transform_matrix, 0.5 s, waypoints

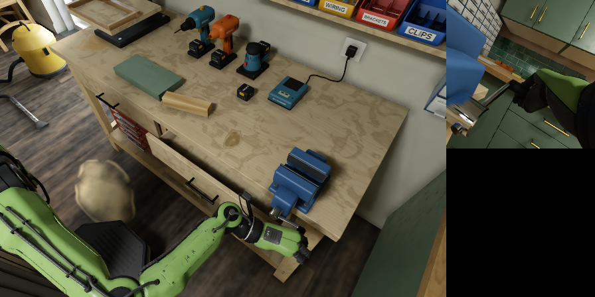R 453 -726 928, 27 -54 -79, 16 -79 59, 0, tips 15 52 120, 26 49 123, 3 49 123, -12 47 122. Camera 163 -702 1651, 47 38 -80, 63 -78 -1
matrix: 0.949 0.157 0.272 0.453 0.287 -0.788 -0.544 -0.726 0.129 0.595 -0.794 0.928; gripper: 0.000; thumb: 0.015 0.052 0.120; index: 0.026 0.049 0.123; middle: 0.003 0.049 0.123; ring: -0.012 0.047 0.122

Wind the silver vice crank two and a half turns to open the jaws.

matrix: 0.956 0.141 0.259 0.451 0.273 -0.756 -0.595 -0.636 0.112 0.640 -0.760 0.983; thumb: 0.013 0.059 0.116; index: 0.024 0.042 0.121; ring: -0.012 0.046 0.122
